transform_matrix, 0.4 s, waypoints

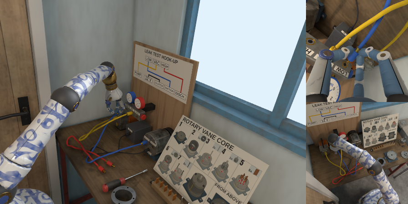R 676 154 983, 25 -9 -96, -5 99 -10, 9, tips 0 -16 146, 8 8 144, -2 10 141. Base. Camera -35 -638 1536, 72 56 -41, 65 -75 10
matrix: -0.967 -0.051 0.249 0.676 -0.075 0.994 -0.086 0.154 -0.243 -0.102 -0.965 0.983; gripper: 0.009; thumb: 0.000 -0.016 0.146; index: 0.008 0.008 0.144; middle: -0.002 0.010 0.141
base: 0.000 0.000 0.000

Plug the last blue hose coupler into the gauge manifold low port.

matrix: -0.972 -0.026 0.235 0.679 -0.049 0.995 -0.091 0.155 -0.232 -0.100 -0.968 0.983; gripper: 0.027; thumb: 0.000 0.015 0.125; index: -0.022 -0.013 0.115; middle: 0.020 -0.012 0.116
